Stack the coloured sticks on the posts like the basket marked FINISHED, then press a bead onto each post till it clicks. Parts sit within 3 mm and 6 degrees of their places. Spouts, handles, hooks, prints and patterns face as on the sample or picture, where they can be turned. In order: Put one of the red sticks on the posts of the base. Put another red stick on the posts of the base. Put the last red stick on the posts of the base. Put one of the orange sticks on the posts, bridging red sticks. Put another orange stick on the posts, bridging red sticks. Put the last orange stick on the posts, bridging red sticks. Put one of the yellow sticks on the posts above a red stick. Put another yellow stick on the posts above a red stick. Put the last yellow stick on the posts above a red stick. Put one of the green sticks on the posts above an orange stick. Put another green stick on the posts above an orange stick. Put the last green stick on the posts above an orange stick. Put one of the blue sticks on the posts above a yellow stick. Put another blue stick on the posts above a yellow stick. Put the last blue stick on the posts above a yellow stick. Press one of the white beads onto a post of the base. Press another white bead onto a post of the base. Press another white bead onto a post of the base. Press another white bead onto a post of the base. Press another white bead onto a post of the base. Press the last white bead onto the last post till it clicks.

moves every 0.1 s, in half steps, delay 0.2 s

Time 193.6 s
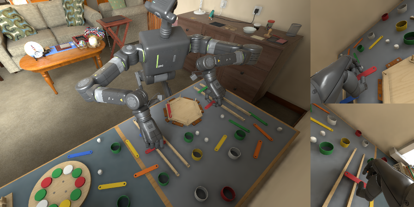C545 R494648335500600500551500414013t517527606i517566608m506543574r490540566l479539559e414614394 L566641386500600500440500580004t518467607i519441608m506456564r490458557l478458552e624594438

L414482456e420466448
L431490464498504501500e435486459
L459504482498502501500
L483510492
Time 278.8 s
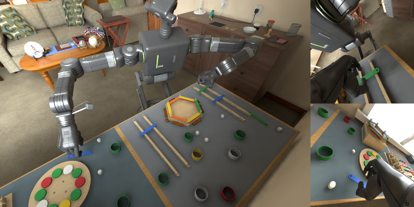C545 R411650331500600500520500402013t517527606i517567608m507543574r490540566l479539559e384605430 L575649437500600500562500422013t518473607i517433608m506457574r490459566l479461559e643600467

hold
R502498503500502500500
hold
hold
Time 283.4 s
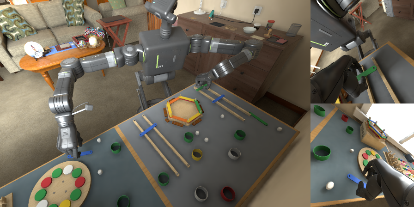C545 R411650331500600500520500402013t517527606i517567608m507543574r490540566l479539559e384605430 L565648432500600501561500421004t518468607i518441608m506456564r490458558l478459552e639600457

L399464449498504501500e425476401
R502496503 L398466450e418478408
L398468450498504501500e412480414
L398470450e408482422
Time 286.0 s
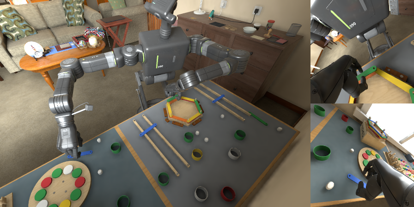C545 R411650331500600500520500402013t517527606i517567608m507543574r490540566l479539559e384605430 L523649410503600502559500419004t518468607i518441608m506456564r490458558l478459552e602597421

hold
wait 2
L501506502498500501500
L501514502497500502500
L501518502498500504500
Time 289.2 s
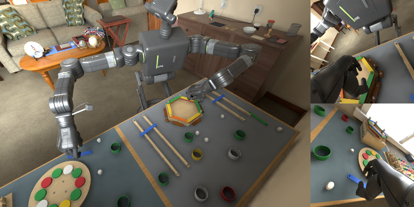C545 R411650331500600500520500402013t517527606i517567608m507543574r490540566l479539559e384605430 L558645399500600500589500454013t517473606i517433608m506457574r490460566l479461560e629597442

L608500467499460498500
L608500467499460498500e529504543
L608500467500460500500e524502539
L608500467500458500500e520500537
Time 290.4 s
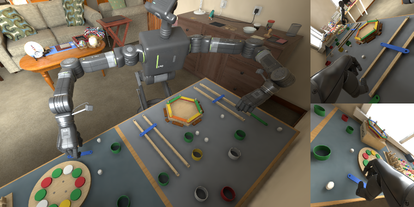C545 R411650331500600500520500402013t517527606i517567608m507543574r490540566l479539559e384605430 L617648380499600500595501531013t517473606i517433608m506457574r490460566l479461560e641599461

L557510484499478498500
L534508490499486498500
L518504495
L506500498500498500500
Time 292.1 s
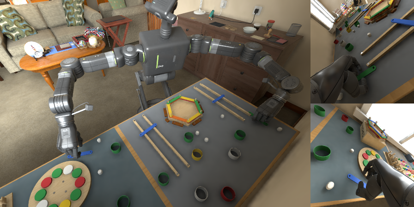C545 R411650331500600500520500402013t517527606i517567608m507543574r490540566l479539559e384605430 L633660375500600499586500551013t517473606i517434607m506457574r490460566l479461560e640605460

hold
Lt500497500i500502500
L499502503t500495500i500505500
hold
Li500504501
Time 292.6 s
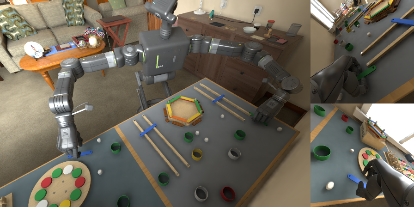C545 R411650331500600500520500402013t517527606i517567608m507543574r490540566l479539559e384605430 L633660375500600500586500551010t517471606i518435607m506456574r490460566l479461560e640604460

Lt500498500i500504501
Li500505500
Lt500498500i501505500
Li500503500
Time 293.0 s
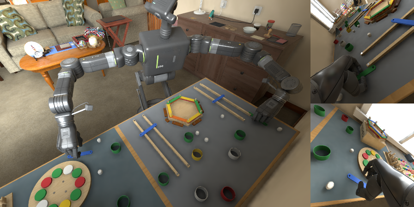C545 R411650331500600500520500402013t517527606i517567608m507543574r490540566l479539559e384605430 L632660375500600499586500551004t517467606i518439608m506456574r490460566l479461560e640604460

Lt500500499i500502499l500499499
Lt501498498i501504498m500500497r500500497l500500497
hold
Lt501496499m500500497r500500497l501500497
Lt500497499m500500497r500500497l501499497
Lm500500497
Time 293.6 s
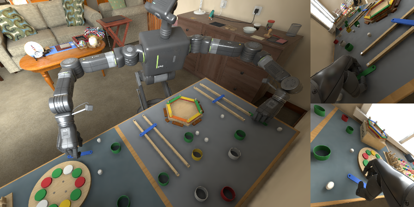C545 R411650331500600500520500402013t517527606i517567608m507543574r490540566l479539559e384605430 L632660375500600499586500551004t518467606i518440607m506456571r490460563l479461557e640604460

Lm500500497r500500497l500500498
hold
L502498503m500500497r500499498l500499498
L502492503
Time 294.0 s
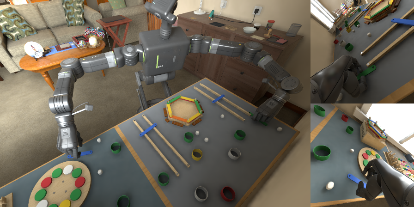C545 R411650331500600500520500402013t517527606i517567608m507543574r490540566l479539559e384605430 L632660375500600499586500551004t518467606i518440608m506456567r490460559l479461554e640604460

L502484503
L501476502i500504498m500499499r500499499l500499499
L498464501
L494448502
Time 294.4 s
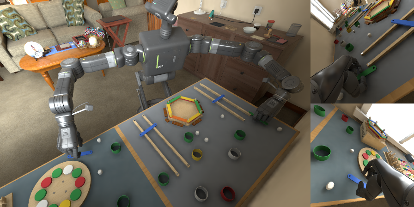C545 R411650331500600500520500402013t517527606i517567608m507543574r490540566l479539559e384605430 L633657375500600500586500551004t518467606i518440608m506456565r490459558l478459552e640604460

L475434502500496500500
L445432503500490500500
L415436501500486500500e505466518
L397450501500484500500e503466515
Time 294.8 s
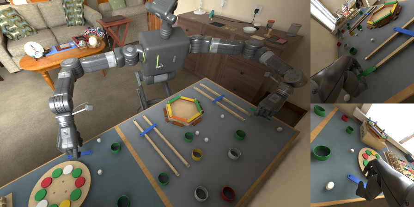C545 R411650331500600500520500402013t517527606i517567608m507543574r490540566l479539559e384605430 L626645375501600500584500554004t518467606i518440608m506455565r490458558l478459552e641599462

L387462500500482500500e499470506
L386472501500480500500e496476498
L383474501499480503500e493474493
L384480502499480503500e489474483
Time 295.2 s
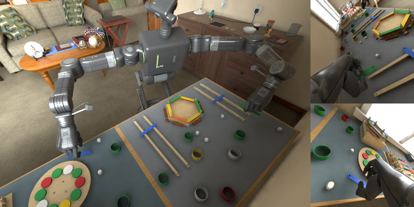C545 R411650331500600500520500402013t517527606i517567608m507543574r490540566l479539559e384605430 L604638375501600500577499564004t518467606i518440608m506455565r490458558l478459552e641593464

L381486502498480501500e483470475
L383488501500480500500e477468465
L383488501500480500500e473464463
L381492502499480503500e466460455
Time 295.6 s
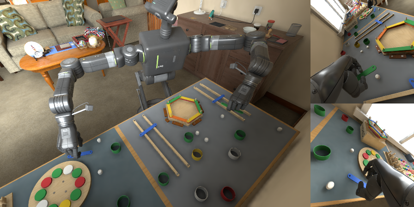C545 R411650331500600500520500402013t517527606i517567608m507543574r490540566l479539559e384605430 L585636375501600500569499572004t518467606i518440608m506455565r490458558l478459552e638588460

L384494502498480501500
L384496502500478500500
L383494501500478500500
L381500502499480503500e426454436
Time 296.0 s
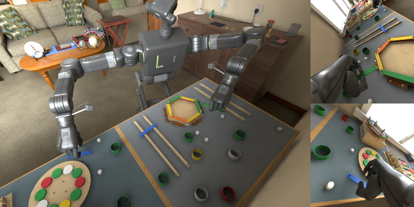C545 R411650331500600500520500402013t517527606i517567608m507543574r490540566l479539559e384605430 L562635375501600500559500581004t518467606i518440608m506455565r490458558l478459552e631579450

L383502501499480503500
L386504501498480501500
L396506502500482500500
L415508501498484501500
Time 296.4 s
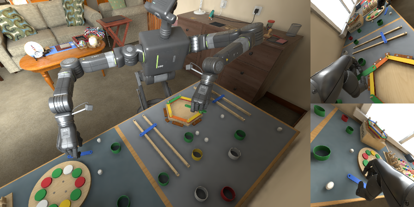C545 R411650331500600500520500402013t517527606i517567608m507543574r490540566l479539559e384605430 L539636374501600500548500588004t518467606i518440608m506455565r490458558l478459552e616571438

L443510501499488503500
L471514503e469496482
L492512503e483502489
L501506502
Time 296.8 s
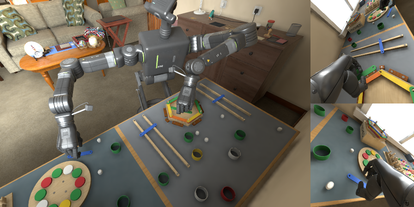C545 R411650331500600500520500402013t517527606i517567608m507543574r490540566l479539559e384605430 L526638374500600500541500591004t518467606i518440608m506455565r490458558l478459552e606570432

hold
hold
hold
hold
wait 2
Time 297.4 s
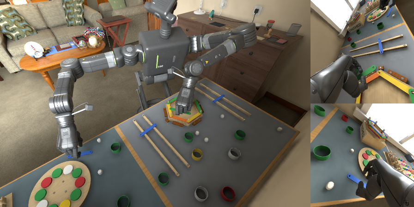C545 R411650331500600500520500402013t517527606i517567608m507543574r490540566l479539559e384605430 L526639374500600500541500591004t518467606i518440608m506455565r490458558l478459552e605570431

R501512502 L501508502
R500528500 L504520502501502502500
R500540500501498502500 L504532502502502503500
R500536500 L506534501502502503500
R502530503 L504528502
R502520503 L502522503
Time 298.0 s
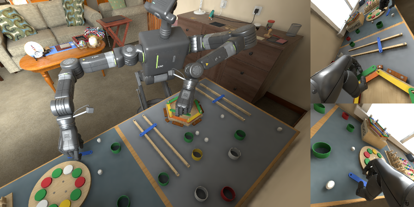C545 R411656331500600500520500402013t517527606i517567608m507543574r490540566l479539559e384606429 L527644374499600501542500591004t518467606i518440608m506455565r490458558l478459552e606573430

R502510503 L499516503
L499512503
L501508502
hold
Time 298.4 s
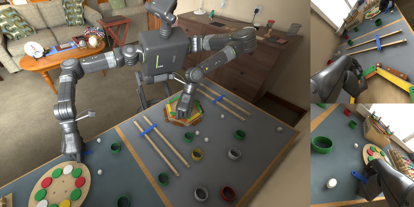C545 R411660331500600500521500402013t517527606i517566608m507543574r490540566l479539559e384606429 L527648374498600501542500591004t518467606i518440608m506455565r490458558l478459552e606576429

hold
L501496502
hold
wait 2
Rt500503500i500498501 L501506502499500498500
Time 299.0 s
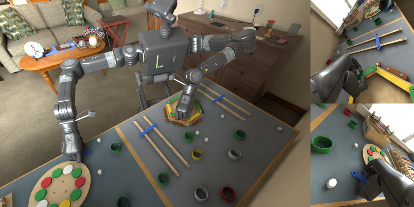C545 R411660331500600500520500402013t517527606i518566607m507543574r490540566l479539559e384606429 L527649374498600501542500591004t518467606i518440608m506455565r490458558l478459552e606576429

Rt500505500i500495501 L501514502498500497500e488500493
L499518503
Ri501495500 L499512503498500497500i501503499r500499500
Ri501495500 L499506503t500499500i500501500r500499500
Rt500501500i501495500 Lt500501500i500499500r500501500
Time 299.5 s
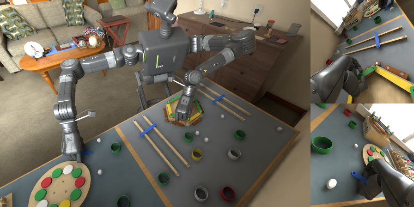C545 R411660330500600500520500402006t517532606i518562608m507543574r490540566l479539559e384606429 L527652374500600500542500591004t518467606i518440608m506455565r490458558l478459552e605576428

Rt500502500i500495500 Lt500502500r500501500
Rt500500499i500499499 Lt500503501i500497500
Rt501502498i501497498m500500497r500500497l500500498 Lt500504500i499495500m500500502r500500501l500501501
Ri501497498 Lt500504500i499495500m500501505r500502503l501502503
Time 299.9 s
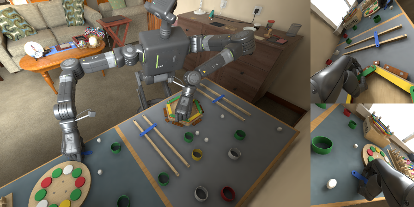C545 R411660330500600500520500402004t517532607i518559608m507543574r490540566l479539559e384606429 L527653374501600500542500591006t518469606i518439608m506455565r490459558l478459552e605577428

Rt500504499i500496499m500500497r500500497l501500497 Lm500501507r500501506l501502503
Rm500500497r500500497 Li500498500l500501505
Rm500500497l501501498 Lm500500504l500500504
R499500503m500500497r500500497l500500498 Lr500500502
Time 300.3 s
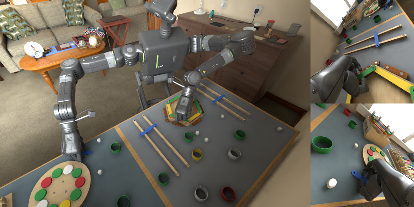C545 R411660331500600500521500402004t517533606i518560608m507543571r490540563l479539556e384606429 L527653374501600500542500591012t518473607i517434608m506457571r490460562l479461555e605577428

Lm500500502r500500502l500500502
Rm500500497r499501498l500500498
hold
hold
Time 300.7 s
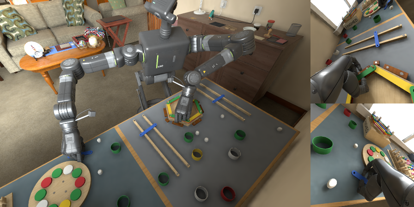C545 R411660331500600500521500402004t517533606i518560608m507543567r490540559l479540554e384606429 L527653374501600500542500591013t518473607i517433608m506457574r490460565l478461559e605577428

R499492503m500501499r500501499l500501499 L508486504500498500500
R499486503 L517474511500494500500
R503478505 L537466523500484500500
R513474508498496501500 L556468537500474500500
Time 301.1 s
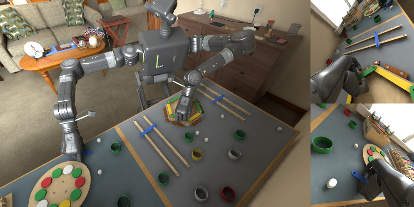C545 R411659331500600500521500402004t517533607i518559608m507544565r490541558l478541552e384606429 L528651375501600500541500591013t518473607i517433608m506457574r490460566l478461559e606575429

R533472521500488500500 L577472547500466500500e545474547
R554472534500478500500 L587480553500462500500e549478552
R578470549500468500500 L591486555500458500500e551482555
R593470558500462500500 L591492555500458500500e549486556
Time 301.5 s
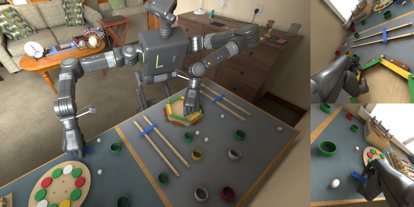C545 R416655334500600500527500404004t517533607i518559608m507544565r490542558l478541552e383605431 L540646382501600500522500598013t518473607i517433608m506457574r490460566l478461559e615571438

R602472564500458500500 L590494553500458500500
R605474565500458500500 L590496553500458500500
R606474566502458499500 L589500554502458499500
R605476565502458499500 L589502554502460499500e544506560
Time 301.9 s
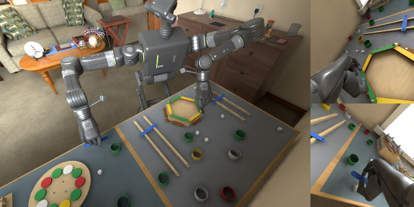C545 R434650345499600499551500414004t517533607i518559608m507544565r490542558l478541552e382603433 L558644392500600499494501600013t518473607i517433608m506457574r490460566l478461559e625570449

R606476566502456499500 L590504556502460499500e542506563
R606478566500456500500 L591504555499458498500e541510566
R605476565499458498500 L587506553499460498500e541516566
R605478565502458499500 L584510550502462499500e537522564
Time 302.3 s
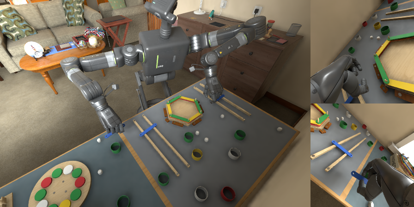C545 R455646358499600500574500432004t517533607i518559608m507544565r490542558l478541552e384605430 L575645403500600500467500594013t518473607i517433608m506457574r490460566l478461559e634571462

R606478566502456499500 L573510545502466499500e529522555
R606480566500456500500 L558510536502472499500
R606480566500458500500 L540510524500482500500
R605482568502458499500e550518426 L523508513500490500500e513522516
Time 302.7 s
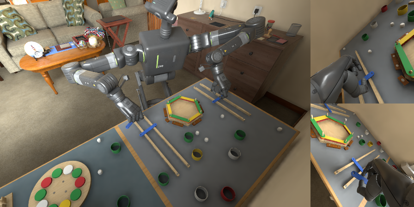C545 R477641371499600499591500459004t517533607i518559608m507544565r490542558l478541552e389608420 L590648412500600500445500583013t518473607i517433608m506457574r490460566l478461559e640576473

R605482568502456499500e559514423 L510506508
R603484566500456500500
R606484566500456500500
R601486563500460500500
